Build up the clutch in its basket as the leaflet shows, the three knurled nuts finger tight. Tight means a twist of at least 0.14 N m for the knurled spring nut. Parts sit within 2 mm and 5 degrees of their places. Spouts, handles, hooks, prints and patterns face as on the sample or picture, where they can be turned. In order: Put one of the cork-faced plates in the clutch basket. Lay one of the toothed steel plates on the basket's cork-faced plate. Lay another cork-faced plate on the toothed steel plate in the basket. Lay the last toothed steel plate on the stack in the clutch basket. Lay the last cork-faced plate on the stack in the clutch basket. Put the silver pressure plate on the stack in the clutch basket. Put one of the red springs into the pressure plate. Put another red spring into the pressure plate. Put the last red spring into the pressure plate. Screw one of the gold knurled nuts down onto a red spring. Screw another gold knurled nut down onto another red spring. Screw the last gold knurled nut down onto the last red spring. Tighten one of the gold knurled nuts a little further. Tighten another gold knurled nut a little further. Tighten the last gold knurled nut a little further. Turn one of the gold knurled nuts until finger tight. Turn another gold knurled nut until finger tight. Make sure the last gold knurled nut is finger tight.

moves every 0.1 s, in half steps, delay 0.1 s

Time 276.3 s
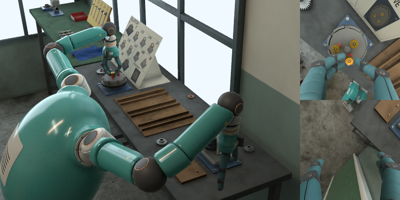C529 R551708522500600501537499593126t500425646i512574647m488574647e494681487 L441738770500600500592500461022t500520646i512481646m488481646e378693733

hold
L502502501t500494500i500504501m500504501
hold
L502502501500502500500t500494500i500505500m500505500
L500504500t500494500i500506500m500506500
L500502500500502500500t500500499i500506499m500502499
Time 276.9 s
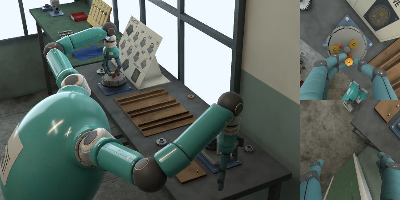C529 R551708522500600501537499593126t500425646i512574647m488574647e494681487 L442738770500600500592500460013t500515646i512485647m488484647e378693733

L500502500500504500500t500495498i500503499m500505498
L500502500500508500500t500485493i500509495m500511495
L501502498500516500500t500477489i500515493m500518493
L501500498500532500500t500475487i500518492m500520491
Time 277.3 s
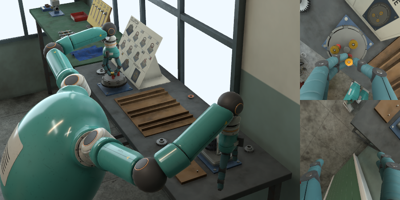C529 R551708522500600501537499593126t500425646i512574647m488574647e493682487 L441739770500600500590500457010t500514646i512487647m488485647e378693733

L498500499500550500500i500516493e499508502
L498500499500558500500
L498500499500560500500
L500500500500560500500m500518492
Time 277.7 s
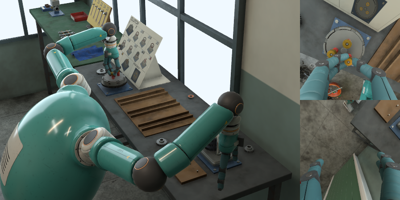C529 R552708522500600501537499593126t500425646i512574647m488574647e493681486 L442739769500600500572500430007t500512645i512489646m488487646e377694733

L500500500500560500500
L499500502500560500500i500518492m500515493e500506500
L501500503500560500500
L501500503500552500500
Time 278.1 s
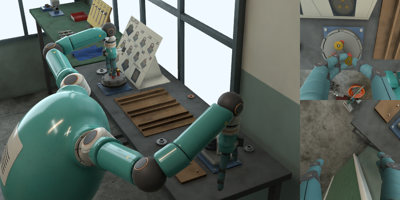C529 R551709522500600501537499593126t500425646i512574647m488574647e493681487 L441739769500600500534500406007t500512645i512487646m488490646e377694733

L501500503501544498500m500513494
L503500502501526498500i500521491m500511495
Li500522490m500508496
L506498501500502500500
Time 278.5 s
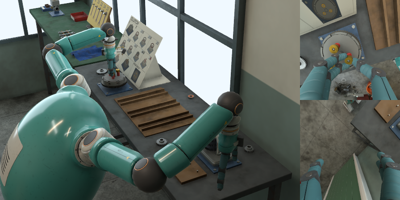C529 R551708522500600501537499593126t500425646i512574647m488574647e494682487 L440739769500600500504500400006t500512645i512485646m488493645e376694733

hold
Lt500482491i500517493m500505497
Lt500494497i500506498m500502499
Lt500501500i500499500m500499500
Lt500502500i500498500m500498500
Lt500503500i500497500m500497500
Lt500504500i500496500m500495500
Lt500513500i500489500m500482501
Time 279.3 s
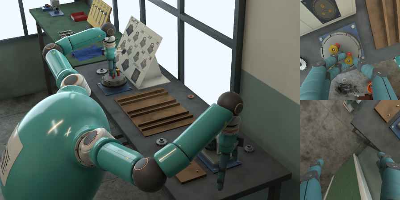C529 R551708522500600501537499593126t500425646i512574647m488574647e494682487 L440739769500600500504500400011t500515645i512482647m488492645e377694733

L506498501t500518500i500484500m500474501
Li500488500m500472501
Li500488501
Li500489501m500480501
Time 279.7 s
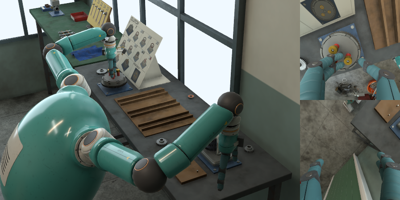C529 R551708522500600501537499593126t500425646i512574647m488574647e493681487 L441738768500600500503500400041t500532645i512474646m488475645e377694733

Li500489500m500480501
Li500488500m500479501
Li500487501m500479502
Li500487501m500478502
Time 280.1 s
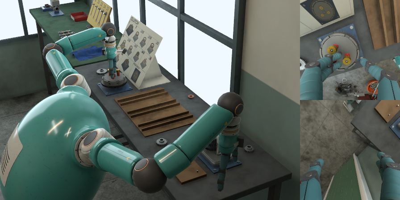C529 R551709521500600501537499593126t500425646i512574647m488574647e493682487 L441738768500600500503500400045t500534645i512471645m488472644e377694733

Li500487501m500478502
Li500486501m500477502
L502502513m500477502
L501496514i500486502m500476502
L499482513
L498468511i500486501m500477501
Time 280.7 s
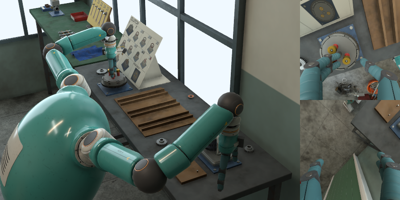C529 R551709522500600501537499593126t500425646i512574647m488574647e493682487 L441737768500600499503499400049t500534645i512468646m488468647e377694733

L497446505i500487501
L494434487i500496500m500490500e503484499
L491432464i500507499m500512499e492474491
L486438448i500510499m500518499e484468484
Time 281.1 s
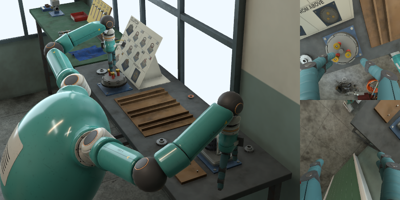C529 R551708522500600501537499593126t500425646i512574647m488574647e493681487 L440725767501600500504500400064t500534645i512457647m488449648e377690732

L486450448m500515499e481480484
L488462456e486484487
L494476471i500502500e490486490
L496486484m500502500e494490494
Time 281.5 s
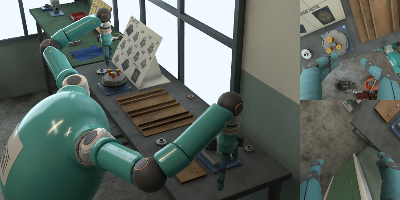C529 R551708522500600501537499593126t500425646i512574647m488574647e494681487 L438716757500600500504500400051t500534645i512466647m488465647e374687730

L498492492
hold
hold
hold
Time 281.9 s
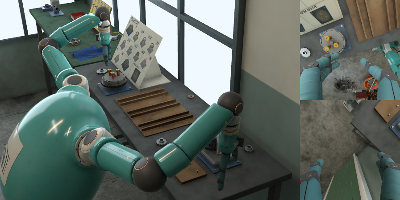C529 R551708522500600501537499593126t500425646i512574647m488574647e493681487 L437714755500600500504500400050t500534645i512466647m488467647e374685729

hold
hold
hold
hold
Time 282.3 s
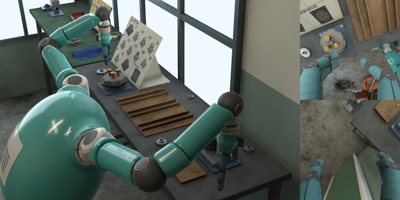C529 R551708522500600501537499593126t500425646i512574647m488574647e493681487 L437714755500600500504500400050t500534645i512466647m488467647e374685729

hold
hold
hold
hold
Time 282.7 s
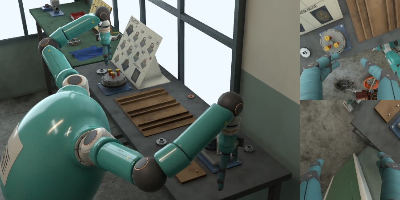C529 R551708522500600501537499593126t500425646i512574647m488574647e493681487 L437714755500600500504500400050t500534645i512466647m488467647e374685729

done
